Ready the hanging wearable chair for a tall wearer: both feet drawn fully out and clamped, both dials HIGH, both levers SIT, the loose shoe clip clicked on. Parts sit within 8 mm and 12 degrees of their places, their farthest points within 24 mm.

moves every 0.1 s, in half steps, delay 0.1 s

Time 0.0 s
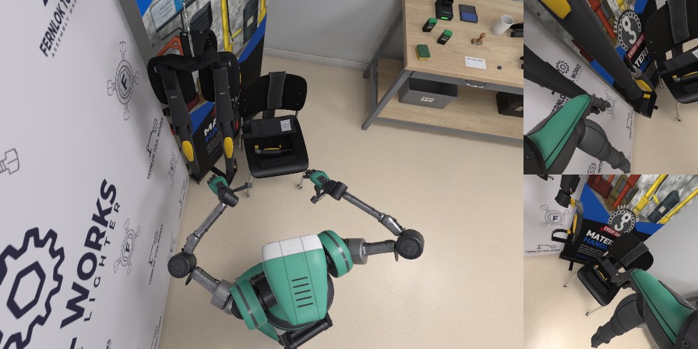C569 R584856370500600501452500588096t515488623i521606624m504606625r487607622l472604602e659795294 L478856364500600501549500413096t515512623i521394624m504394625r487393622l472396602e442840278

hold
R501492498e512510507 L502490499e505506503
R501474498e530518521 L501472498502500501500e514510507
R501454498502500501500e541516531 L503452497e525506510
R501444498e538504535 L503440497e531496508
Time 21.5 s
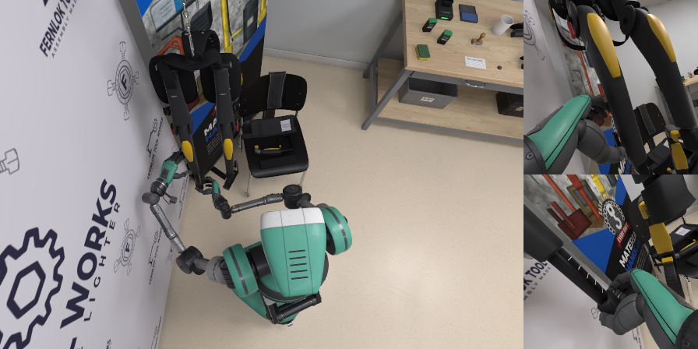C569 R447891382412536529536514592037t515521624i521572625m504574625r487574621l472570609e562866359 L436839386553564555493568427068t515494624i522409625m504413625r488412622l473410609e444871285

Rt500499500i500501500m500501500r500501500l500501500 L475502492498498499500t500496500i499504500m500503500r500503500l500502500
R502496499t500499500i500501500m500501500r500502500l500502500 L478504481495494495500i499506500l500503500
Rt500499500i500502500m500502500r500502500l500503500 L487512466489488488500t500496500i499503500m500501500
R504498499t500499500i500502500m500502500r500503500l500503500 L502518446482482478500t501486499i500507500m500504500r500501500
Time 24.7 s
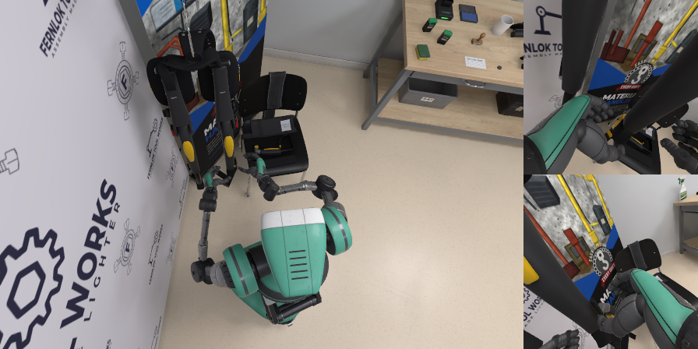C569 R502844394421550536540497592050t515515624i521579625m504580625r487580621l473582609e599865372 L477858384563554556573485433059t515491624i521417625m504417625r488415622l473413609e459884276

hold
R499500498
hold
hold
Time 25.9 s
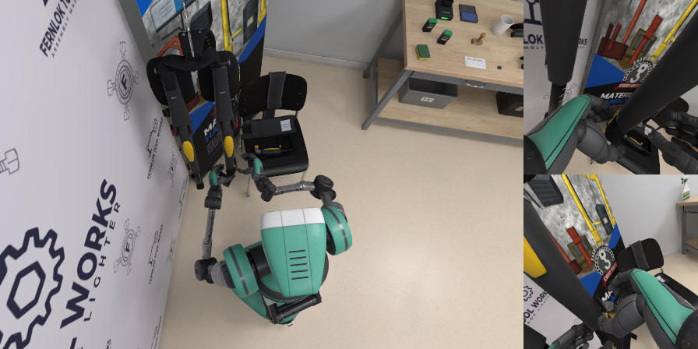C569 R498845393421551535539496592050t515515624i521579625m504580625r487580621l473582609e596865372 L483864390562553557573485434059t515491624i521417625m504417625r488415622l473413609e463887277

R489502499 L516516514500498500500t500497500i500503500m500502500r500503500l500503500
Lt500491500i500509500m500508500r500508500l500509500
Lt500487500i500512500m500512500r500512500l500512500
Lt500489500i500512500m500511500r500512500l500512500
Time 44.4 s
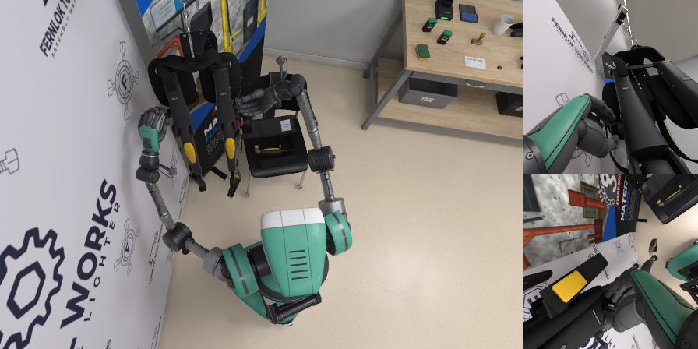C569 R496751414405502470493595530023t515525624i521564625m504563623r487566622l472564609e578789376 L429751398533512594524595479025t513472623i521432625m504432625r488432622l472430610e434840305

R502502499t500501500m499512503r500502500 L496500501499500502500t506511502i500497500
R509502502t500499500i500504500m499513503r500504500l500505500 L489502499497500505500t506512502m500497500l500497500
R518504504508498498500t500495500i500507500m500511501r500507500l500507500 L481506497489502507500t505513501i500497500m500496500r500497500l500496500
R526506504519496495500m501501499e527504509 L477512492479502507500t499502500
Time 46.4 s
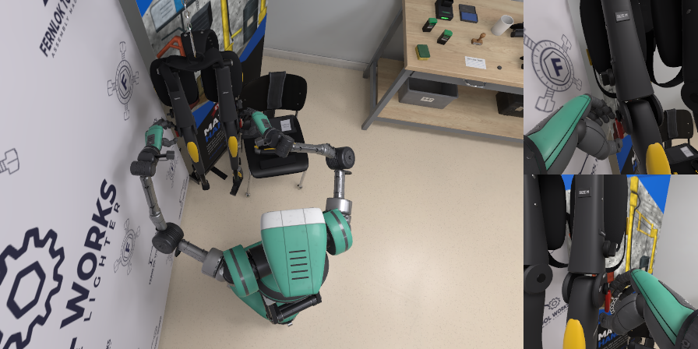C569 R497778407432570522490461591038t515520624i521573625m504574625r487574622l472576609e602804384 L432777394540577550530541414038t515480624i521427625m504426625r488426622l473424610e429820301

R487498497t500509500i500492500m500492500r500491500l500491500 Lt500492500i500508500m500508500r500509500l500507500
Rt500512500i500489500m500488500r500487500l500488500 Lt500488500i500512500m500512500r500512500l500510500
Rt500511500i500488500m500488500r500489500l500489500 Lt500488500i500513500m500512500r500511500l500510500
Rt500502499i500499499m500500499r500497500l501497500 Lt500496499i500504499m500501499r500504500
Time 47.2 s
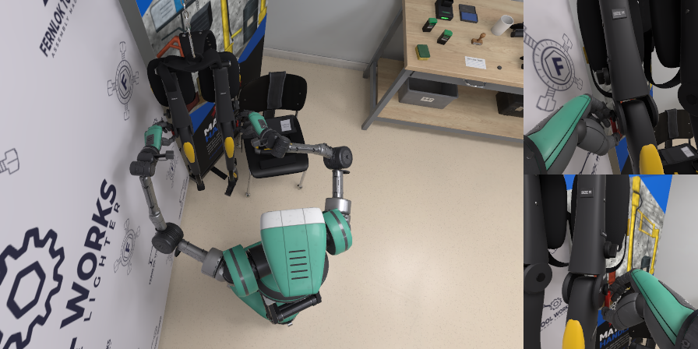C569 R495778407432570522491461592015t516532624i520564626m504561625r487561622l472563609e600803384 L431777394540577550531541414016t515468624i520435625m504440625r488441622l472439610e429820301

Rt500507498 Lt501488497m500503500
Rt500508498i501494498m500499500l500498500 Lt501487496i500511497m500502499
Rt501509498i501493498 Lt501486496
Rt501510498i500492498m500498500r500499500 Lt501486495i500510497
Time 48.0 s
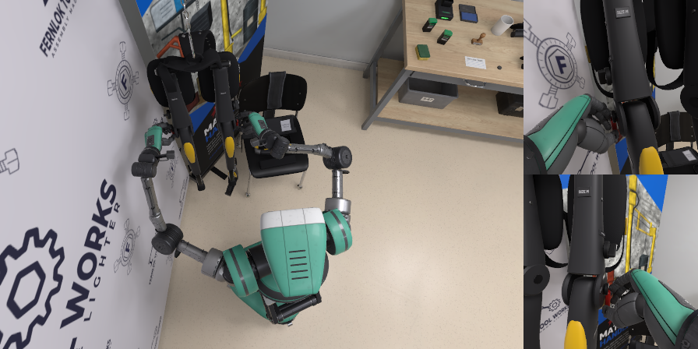C569 R495778407431568526496461592011t515535624i521564626m504558624r487556622l472558609e600803384 L432777394539574554536542417008t515463623i520438625m504443624r488444622l472442610e429821299

R499502502531502508500t502515495i500487496 L503502503533498506500t503483494i500515496m500503499r500501500l500501500
R499502504537500509500 L505502505537502509500
R497502503540500510500t502516494i500485495m500498499 L505502505539502508500t503482493i499517494m500505498r500502500l500501500
R497502503540500510500t503518494 L505502505541502508500t503480492i499516495l500501500
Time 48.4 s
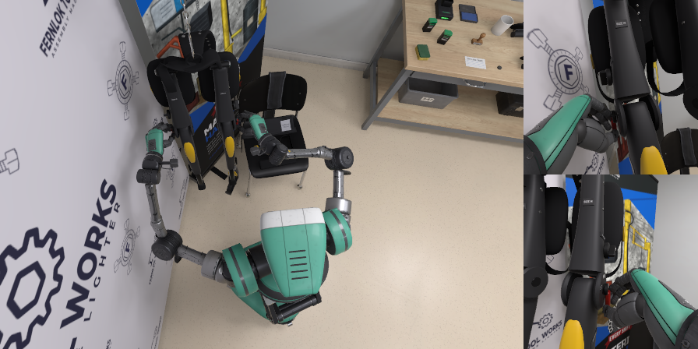C569 R495778409428556541500441581009t515536624i521564625m504557624r487556622l472558609e603808385 L431777395535562571535562429007t515463623i521438626m504444624r488445622l472443610e427831294

R497500503540498510500 L503502505541502508500t503481493i499514495
R497500503539498508500t503519493i499485496m500498500e519522501 L504502507539502508500t503484494
R497500503539498508500t504521492i499484495m500497500r500499500l500499500 L504500507539502508500t503486495i500512496m501503498e509548485
R497500505539500508500t504522491i499482494m500497499 L506500507539502508500t503489497i501510497
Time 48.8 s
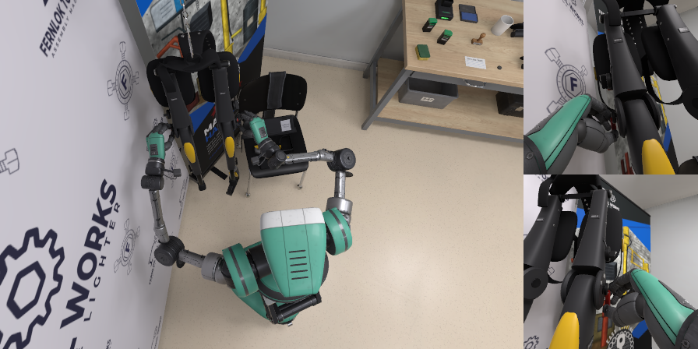C569 R495777410425539554504422562008t515536624i521563626m504556624r487556622l472557609e607812385 L431777397532543585531580448007t514463623i520438626m504444624r488446622l472444610e428842290

R497500503540498510500t504523490m500496498r500498500l500499500 L506500507540502510500t503490497m500502499
R497500503540498510500t504521492i500484495m500497499l500499500 L506500507539502508500t503491497i500509497
R495498503539498508500t504518493i500486496m500498500 L506500507541502508500t502491497
R493498506539498508500t503516494i500487496e504524501 L506498507541502508500
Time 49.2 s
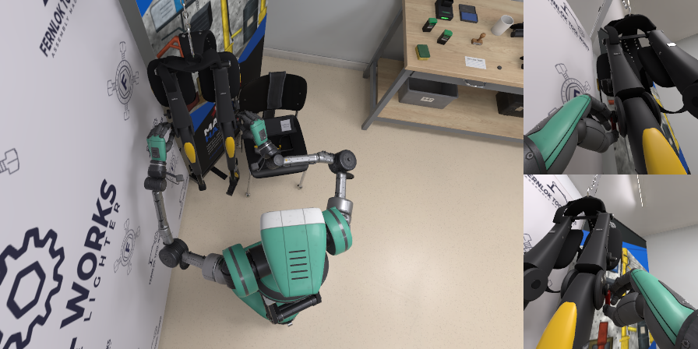C569 R495777412423519562509409540008t515536624i521563626m504556624r487554622l472556609e609818385 L430776398530521593525592471008t515464624i521439626m504444624r488446622l472444610e432851291

R493498504539498508500t503514495i499488497m500499500e504522501 L504498507539500508500t502489497i500510497
R495498503539498508500t503512496i500489497m501500500e500524500 L504496509539500508500t503487496m500503499
R495498503535500507500t503510497i500490497m500501500 L506496507535500507500i500511497
R497500503529500507500t502508498i500491498 L505496505529502507500t503488496i500510497
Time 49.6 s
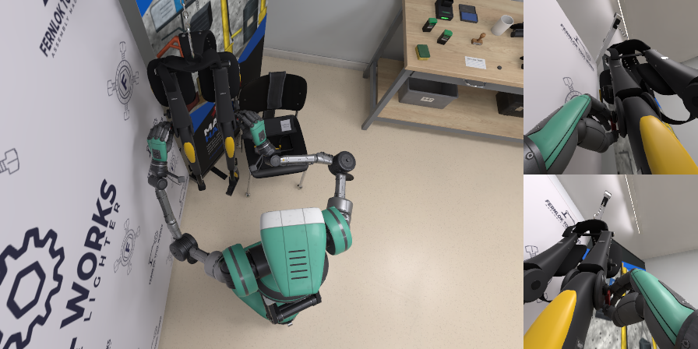C569 R494775413423499564514402515008t516536624i521562626m504556624r487554622l472556609e610823385 L430775400529498596520598496008t515464624i521438626m504444624r488446622l472444610e443861301

R496500501t501507498 L507498502518502506500t503489497
R497498497507498502500 Lt503491498i500511497m501502499
Rt501506498i500492497 L508494498504500501500t502491498i500510497m501501499
R497498495t502505498 Lt502491497
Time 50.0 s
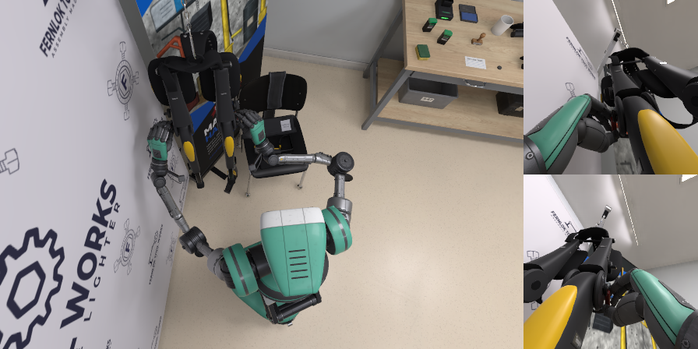C569 R494775413423492563517402508009t515536624i521563626m504556624r487554622l472556609e609825385 L429775400530492595518598502009t515465624i521437626m504445624r488446622l472444610e447863306

Ri500492498 Lt502492497m500500499
Ri500494498 Lt501494498i500507498
Rt500502500i500498500 Lt500498500i500502500m500501500
Rt500499500i500501500r500501500l500501500 Lt500500501i500499500m500500501r500499500l500499500
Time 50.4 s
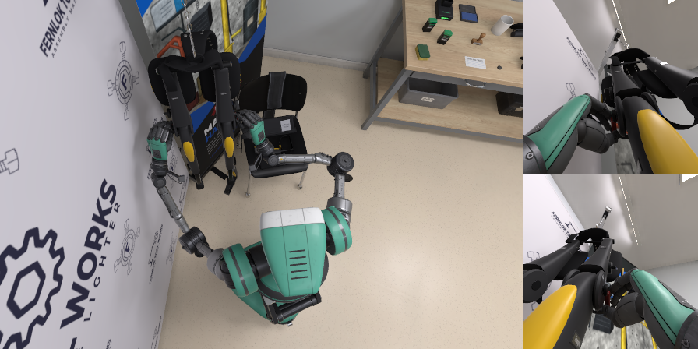C569 R494775413423492563517402508010t516535624i520563626m504556624r487554622l472556609e609825385 L430775400529492595519598502010t515465624i520437626m504445623r488446622l472444610e447863306

Rt500499500i500502500m500502500r500502500l500502500 Lt500501501i500499500m500498501r500498500l500498500
Rt500498500i500502500m500503500r500503500l500503500 Lt501502500i500498500m500497500r500497500l500497500
Rt500497500i500503500m500504500r500503500l500503500 Li501497500m500496500r500497500l500497500
Rt500493501i501506500m500508501r500507500l500507500 Lt501506499i501494499m500493500r500493500l500493500
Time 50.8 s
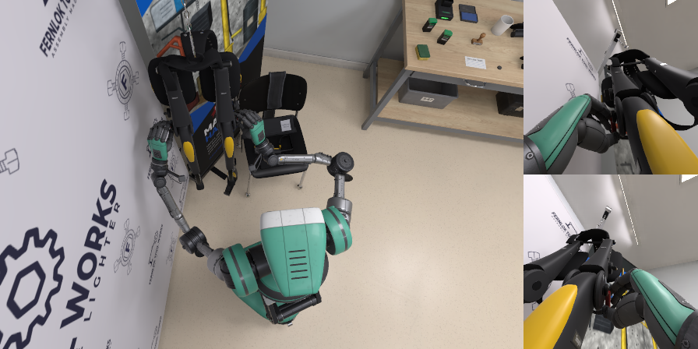C569 R494775413423492563516402508014t515533624i520565626m504559624r487557622l472559609e609825385 L430775400529492595518598503015t514468624i520434626m504442624r488443622l472441610e448863306

Rt500490501i501507500m500508501r500509499l501509500 Lt501508500i501494499m500491501r500488500l501492500
Rt501490501i501506500m500506501r500509500l500508500 Lt501508500i501495499r500491500l501492500
Rt501493500r500507500l500507500 Lt502507501m500496501r500494500l500493500
Rt500499500i501504500m500502501r500505500 Lt502508501i501497500m500496501r500496500l499494500
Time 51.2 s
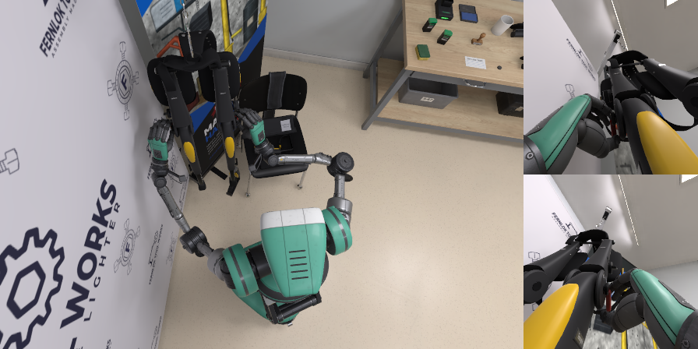C569 R494775413423492563516402508031t515523625i521571625m504567625r487567622l472569609e609825385 L430775400530491595518598503029t514474624i521429625m504433625r488432622l473431610e448863306

R504498501501500498500t500497500i501508499m500506500r500507500l500507500 L496500499501500502500t502511500i500493500m500493500r500494500l500493500
R511498503503500495500 L489498497502500506500t502508500
R524496506504500493500i501504500 L478496493502500508500t501503500i500498500
R531498506506500492500i500497501 L473496493501500510500t499497500i500503500
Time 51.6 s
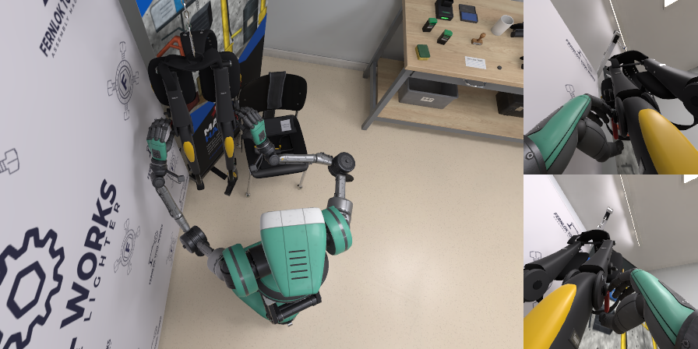C569 R496775414423493563514401506040t515520625i522579625m504573625r487574622l472576609e612824385 L428775400530492595515599504045t516484624i521422625m504426625r487426622l473424610e448862307

R528498505507500494500i499495501 L476498494501498510500
R519500503505500495500 L482500494502498508500t499497500i500503500
L489498497501500504500
hold
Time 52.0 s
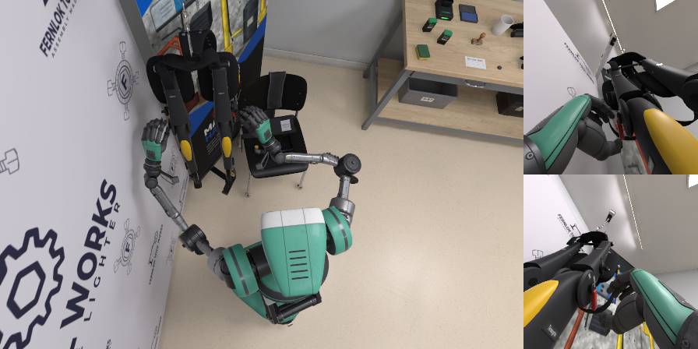C569 R500775415422494563510401503038t515520625i521574626m504573625r487574622l472576609e617824383 L424775399530493595510599505039t515480624i521427625m504426625r487426622l473424610e447860308

R500498500 L500498500
Re500492500
hold
hold
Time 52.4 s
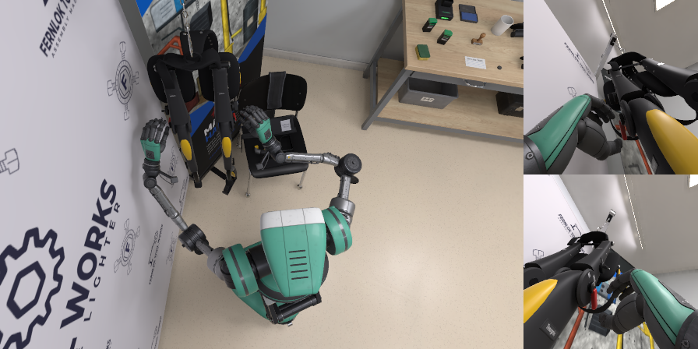C569 R500775415422494563510401503038t515520625i521574626m504573625r487574622l472576609e617823383 L424775399530493595510599504039t515480624i521427625m504426625r487426622l473424610e447860308

hold
hold
hold
R500504500e494522502 L500506500
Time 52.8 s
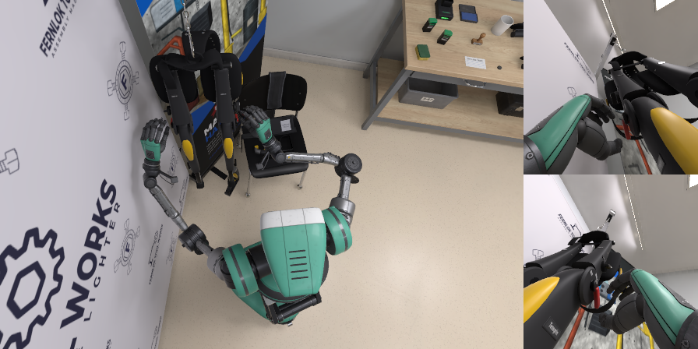C569 R500775415422494563510401503038t515520625i521574626m504573625r487574622l472576609e617823383 L424775399530493595510599504039t515480624i521427625m504426625r487426622l473424610e447860308

R499516502e487562505 L499518502e507520511
R499532504e479596507 L499532504e509538518
R500546506e473616509 L498544507e508552523
R499552504e471624508 L498554507e505562519
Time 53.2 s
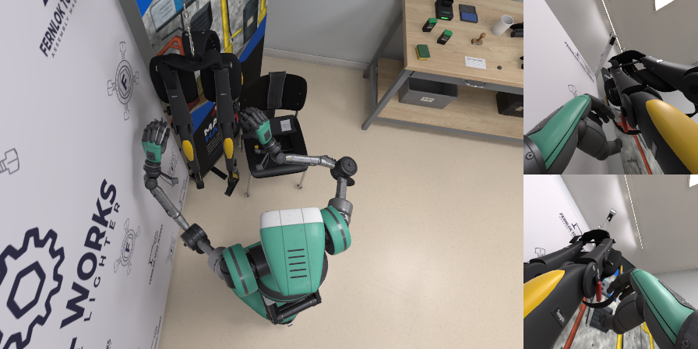C569 R500781415422495563509400503038t515520625i521574626m504573625r487574622l472576609e614839385 L424781400530493595510599504039t515480624i521427625m504426625r487426622l473424610e448867311

R499560504e468632504 L497562503498500501500e507568519
R500554500e468616504 L500554500e502566516
R500548500e473598507 L500546500e495560514
R500542500500500500500e473586509 L500542500e493558512
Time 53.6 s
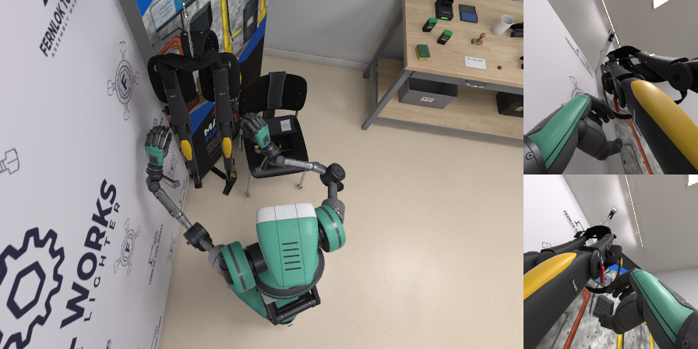C569 R499793416422495563509400503038t515520625i521574626m504573625r487574622l472576609e609862386 L424792400530494595510599503039t515480624i521427625m504426625r487426622l473424610e449880314

R500544500e473586509 L500546500499500498500e493560512
R500544500e471588508 L502546499e493562512
R500544500e471586510 L500546500e491560513
R500544500501500502500e471584510 L499544498e489560513
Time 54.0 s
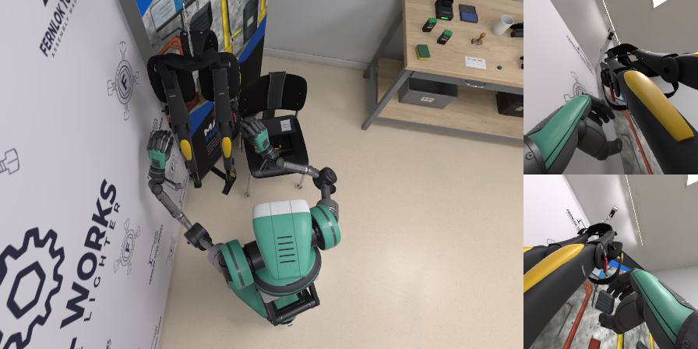C569 R499802416422496563509400504038t515520625i521574626m504573625r487574622l472576609e603880387 L424802401530494595511599503039t515480624i521427625m504426625r487426622l473424610e447892316

R501542498e470580512 L500542500e487560512
R501540498e470578512 L501540498e485558512
R501540498e468578512 L501540498e485558512
R501540498e463580510 L501542498e487560512
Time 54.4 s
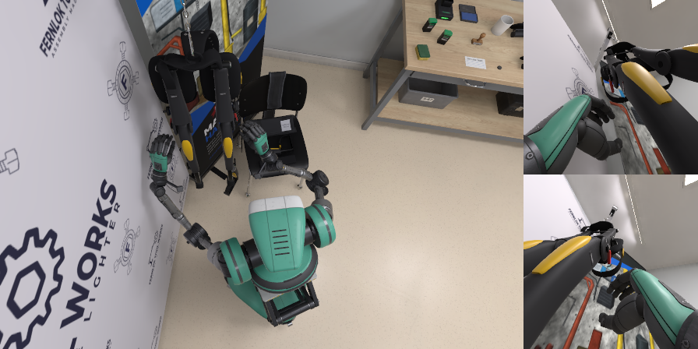C569 R499811416422495563509400504038t515520625i521574626m504573625r487574622l472576609e598895389 L424811401530494595511599503039t515480624i521427625m504426625r487426622l473424610e444904318

R501540498e461580510 L501538498e485558512
R503534495e457578509 L501536496502500501500e483556513
R503528495e454572512 L502526493e479550514
R504516493502502501500e450560515 L504516493e477540514
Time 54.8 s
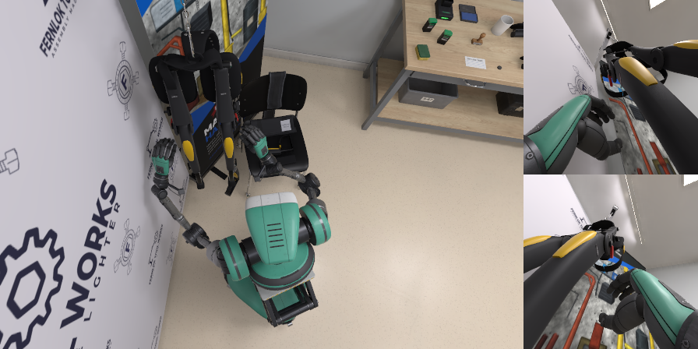C569 R500819416422495563509400504038t515520625i521574626m504573625r487574622l472576609e589911392 L424818400530494595510599503039t515480624i521427625m504426625r487426622l473424610e441915321

R504502493e458540505 L504500493e484520510
R504494493502500501500e474520496 L502494493502500499500
hold
hold
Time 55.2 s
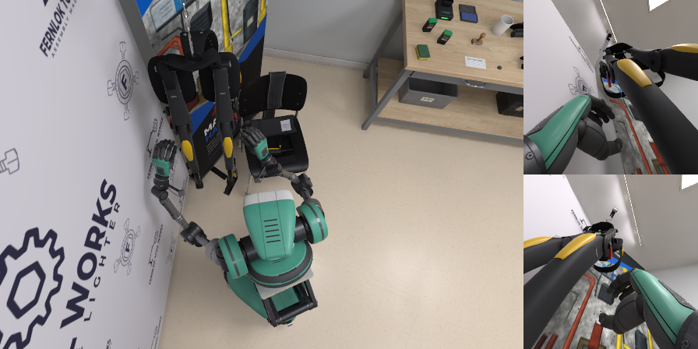C569 R500818414423494563510401502038t515520625i521574626m504573625r487574622l472576609e583916392 L424817398530493595510599505039t515480624i521427625m504426625r487426622l473424610e438917322

hold
hold
R504500515495500497500t500499500m500501500r500501500l500501500 L501510487496502499500t500502500i500498500m500498500r500498500l500498500
R512498532492502492500t500494500i500506500m500507500r500506500l500507500 L503518470491506498500t500507500i500492500m500493500r500492500l500492500
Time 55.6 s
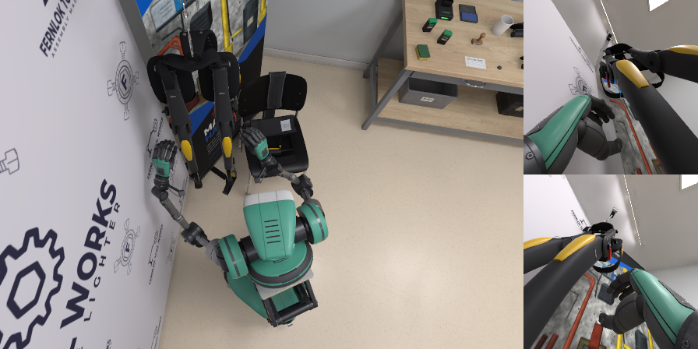C569 R500819415423495563509400503039t515520625i521574626m504573625r487574622l472576609e584916392 L424819398530493595510599504039t515480624i521426625m504426625r487426622l473424610e439918322

R523496556484504486500t500493500r500507500 L504534445485510498500t500511500i500488500m500489500r500488500l500491500
R528502575478504481500t500495500 L506550426478514495500
R531522585473506474500 L508564405471518493500l500495499
R530546583469508469500 L511574394466520490500
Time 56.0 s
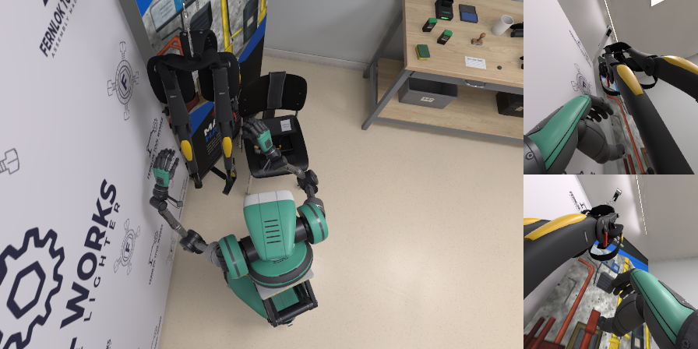C569 R505820429425513565497401517051t515514625i521580626m504580625r487581622l472583609e594907398 L426828384538505592514599489061t515491624i521415625m504415625r487414622l473414610e436923309

R526580570467510467500e565472504 L516586395464522491500
R520606555467512467500 L523596405464524491500
R513626542468512465500 L529608420464526489500
R508632537468512465500 L536616431464526489500
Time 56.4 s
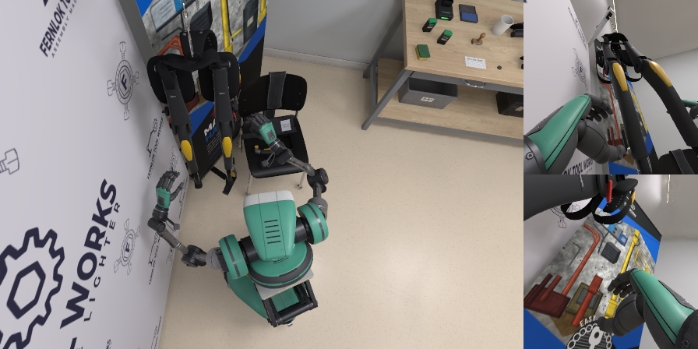C569 R510841441436544564478411539051t515514625i521580626m504580625r487581622l472583609e605904397 L431847365552522583517592465062t515491624i521415625m504415625r487414622l473412609e441932292

R508634537468512465500 L540622438465526486500
R508636537468514465500e522508490 L543624441465526486500
R510636537470516464500e514506492 L541626444467524486500
R508636537472516464500e505508495 L541626444467524486500
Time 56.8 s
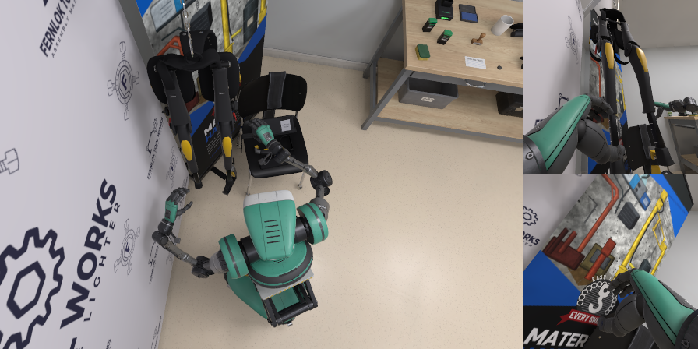C569 R512869448456570556463428559051t515513625i521580626m504580625r487581622l472583609e609906395 L439872353567533567519580442062t515491624i521415625m504415625r487414622l473412609e456941280

R507638535474518463500e495512497 L544628447467526484500
R506638538474518463500e485512500 L546626453469526483500
R506638538474520465500e477512500 L552624468471524483500
R506636538476520465500 L558622485471524483500e561492432
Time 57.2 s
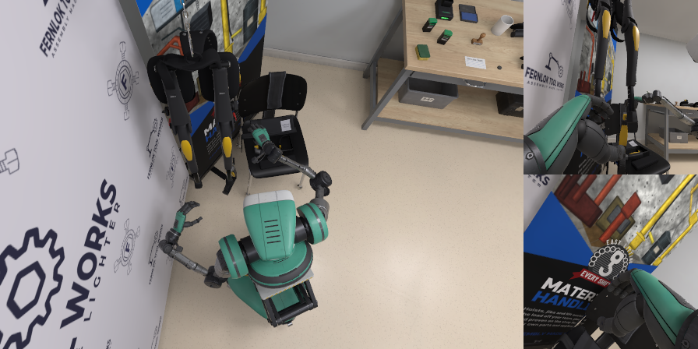C569 R515897456481587546456451575051t515513625i521580626m504580625r487581622l472583609e607908395 L449897343580536548517564425062t515491624i521415625m504415625r487414622l473412609e472944268

R507638535478522464500 L567622509470524481500e540480425
R508638537478522464500 L573620524470524479500e519476431
R506640538478524464500 L578618537472522478500e515486463
R506640538480524464500 L579618541472520480500
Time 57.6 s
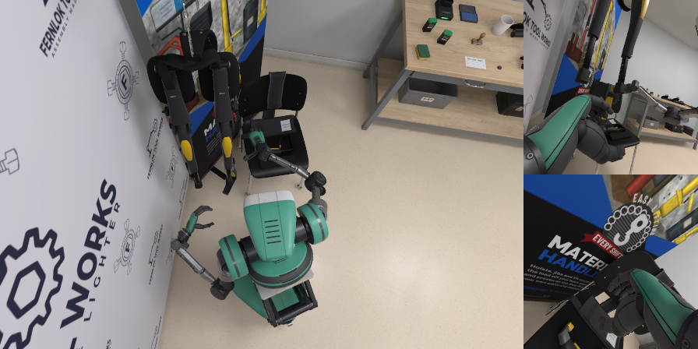C569 R517925463510594532460474588051t515513625i521580626m504580625r487581622l472583609e598911395 L464921346591531527511545411062t515491624i521415625m504415625r487414622l473412609e478941256

R506640538483524465500 L580616545472520480500
R506636538483524467500 L580616545472520480500
R505624536486524471500 L580616545474518478500e502510524
R504606530489520474500 L580616543476518477500e488510526
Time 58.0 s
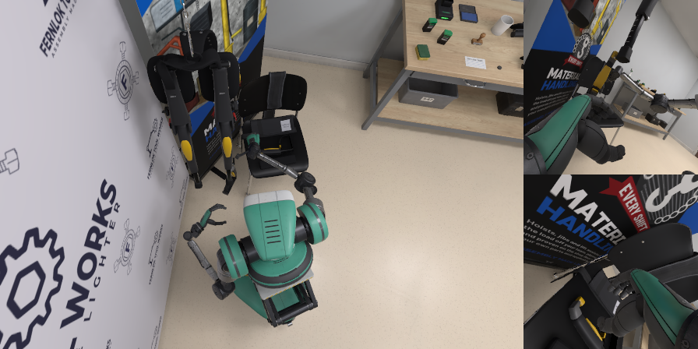C569 R520952469536592517471494596051t515514625i521580626m504580625r487581622l472583609e583913394 L480943354598519509503527404062t515491624i521415625m504415625r487414622l473412609e481942259

R504576522493514481500 L572606539478516481500e488512532
R502548514495510489500 L561592534481514484500
R500522508 L544566526487508489500
L531542517490506492500
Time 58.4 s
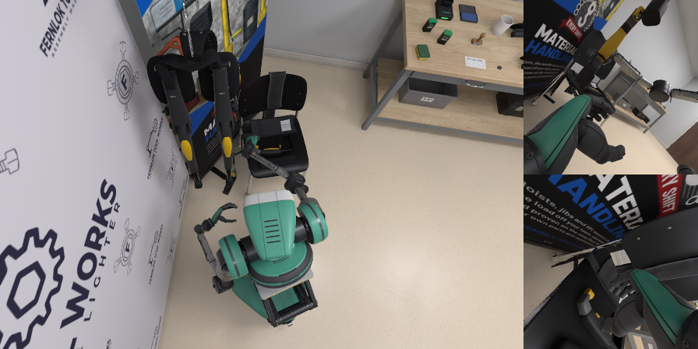C569 R521964472546588509479501598051t515513625i521580626m504580625r487581622l472583609e572912393 L493962360600506497496515401062t515491624i521415625m504415625r487414622l473412609e479945266

L515520509
hold
hold
L500500500
hold
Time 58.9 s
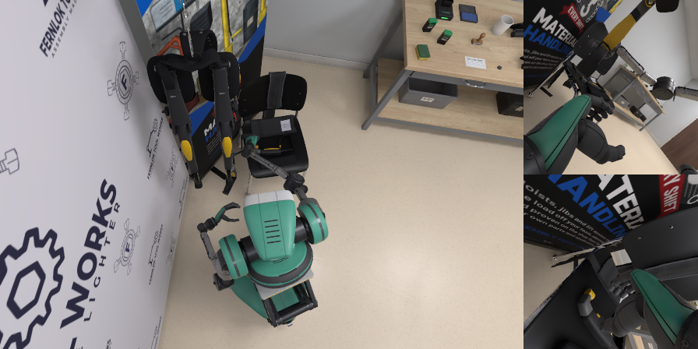C569 R521964472546588510479500598051t515513625i521580626m504580625r487581622l472583609e572912392 L495964362600505495495512401062t515491624i521415625m504415625r487414622l473412609e480945267

R506508500
R517522502 L500498500
R534542504
R549560504
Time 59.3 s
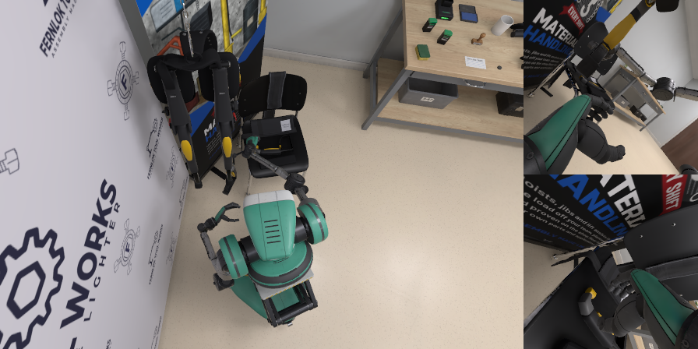C569 R524968473546588510479500598051t515513625i521580626m504580625r487581622l472583609e574914392 L495964362600505495495512401062t515491624i521415625m504415625r487414622l473412609e480945267

R557568504t500502500i500499500r500496500l500496500
R550566503t500511499i500495500m500498500
R540556504t500503500i500498500r500498500l500499500
R530546505t500507499i500496499m500497500r500499500l500499500e510506497
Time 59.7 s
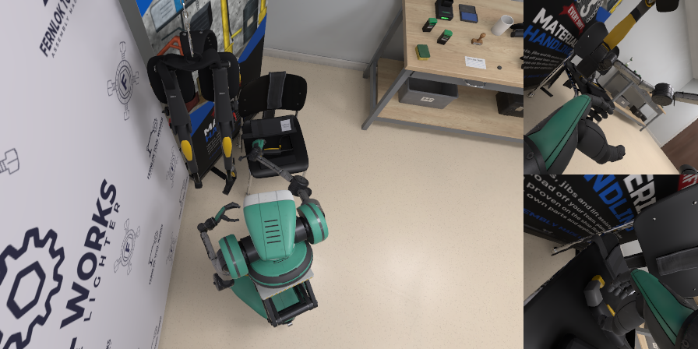C569 R534981474546588510479500598042t515520624i521577626m504579625r487578622l472579609e579918390 L495964362600505496495512401062t515491624i521415625m504415625r487414622l473412609e480945267

R521536503t500497500i501500500
R513526503
R508518500t500498500i500496500m500495500r500495500l500496500
Rt500499500i500494500
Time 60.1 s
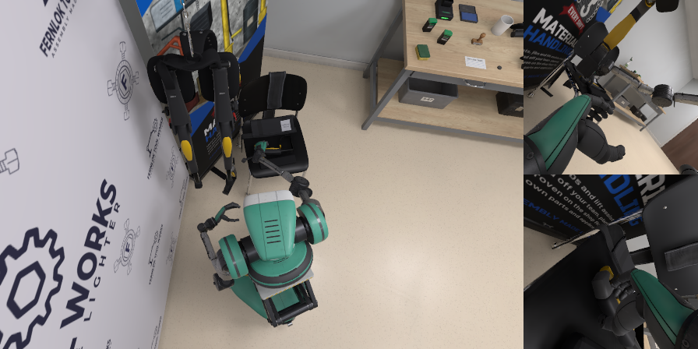C569 R537987474546588510479500598042t515518624i521575626m504576625r487576622l472578609e580919390 L495964362600505496495512401062t515491624i521415625m504415625r487414622l473412609e480945267

Ri500494500m500495500r500495500l500496500
Ri500495500m500495500r500495500l500495500
Ri500494500m500495500r500495500
Ri500494500m500495500r500495500l501495500
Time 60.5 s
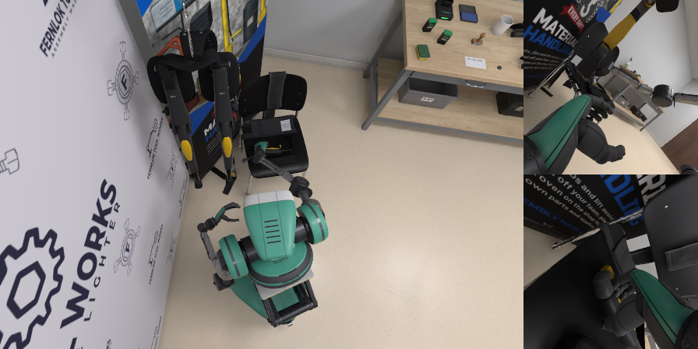C569 R537987474546588510479500598036t515518624i521568626m504569625r487569622l472571609e580919390 L495964362600505495495512401062t515491624i521415625m504415625r487414622l473412609e480945267

Ri500494500m500495500r500495500l501495500
Ri500493499m500495500r500495500l500495500
Ri500493499m500495500r500495500l500495500
Ri500494500m500495500r500495500l500495500
